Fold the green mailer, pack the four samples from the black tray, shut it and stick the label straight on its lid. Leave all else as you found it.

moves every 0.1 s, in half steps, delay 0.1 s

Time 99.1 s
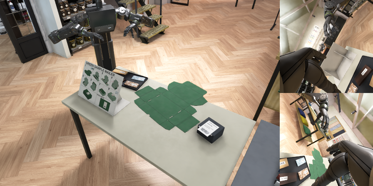C538 R403673648543585470590458510081t513490603i518589604m503590605r489590602l476588586e298672683 L468673674488585449573542553081t513510603i518411604m503410605r489410602l476412586e517678768

B498531485
B498528486
B498524488
B498521490
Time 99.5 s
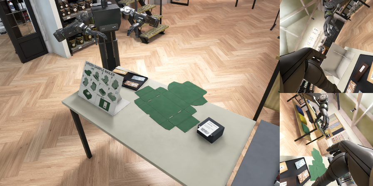C538 R409673653542585469591458506081t513490603i518589604m503590605r489590602l476588586e306672692 L475673676486585449576542550081t513510603i518411604m503410605r489410602l476412586e528678768

B499517492
B499514494
B499510495
B500506497
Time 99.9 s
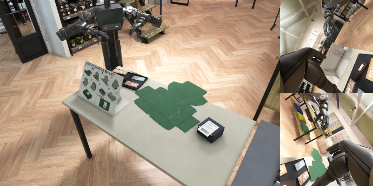C538 R412673656541585468591458504081t513490603i518589604m503590605r489590602l476588586e311672698 L479673677485585449577542548081t513510603i518411604m503410605r489410602l476412586e535678767

hold
B501502499
B503506496
B506512493
